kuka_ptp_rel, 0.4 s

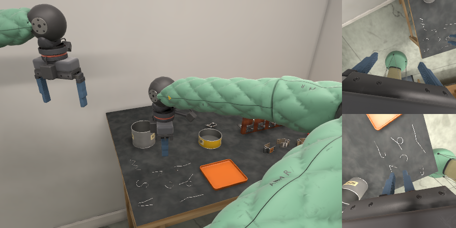R joints 114 45 -115 111 -77 77 -48, 729 -189 134, -1 0 -100, -95 -32 1, 22. L joints 112 39 -89 115 112 -96 77, 637 79 329, 0 0 -100, 0 -100 0, 110. Torso joints 603. Camera 83 -378 631, 85 22 -47, 25 -97 -1

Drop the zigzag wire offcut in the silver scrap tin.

R: PTP_REL {A1 -2.57, A2 -6.56, A3 -1.37, A4 -2.45, A5 -0.90, A6 -4.17, A7 19.98}
L: PTP_REL {A1 -0.02, A2 0.03, A3 -0.01, A4 0.10, A5 -0.04, A6 0.05, A7 0.05}
SET_torso({t1 0.8})
